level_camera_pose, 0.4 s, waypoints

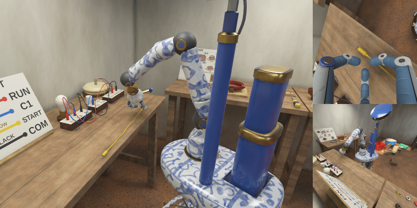R -78 496 1142, 20 79 58, -24 61 -76, 23, tips 0 -19 133, 17 10 133, -17 10 132. Base. Camera 542, 1 39 92, 100 -3 0
R481624535520579558476561424023t500500500i500500500m500500500 B500500500

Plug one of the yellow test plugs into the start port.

R483633541517580558479560423023i501500500m499501500
